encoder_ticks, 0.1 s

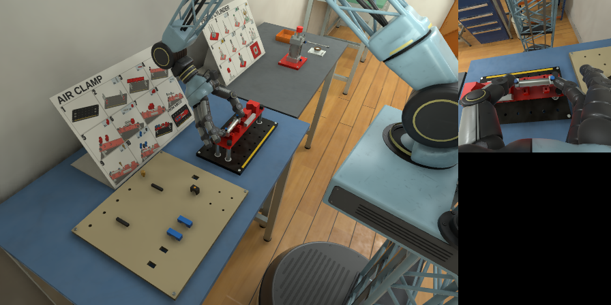R joints -3 52 8 94 -5 86 -74, 551 67 974, -77 -13 -62, -3 99 -17, 75, tips 0 -50 176, 30 94 176, 0 48 178, -30 94 177. Torso joints 585. Camera 109 683 1547, 42 -60 -68, -79 -61 5
2016,2635,2136,3122,1988,3027,1211,75,0,-50,176,30,94,176,0,48,178,-30,94,177,585

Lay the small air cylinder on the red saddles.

2035,2641,2147,3120,1997,3025,1181,60,0,-40,175,30,94,176,0,31,176,-30,94,177,585
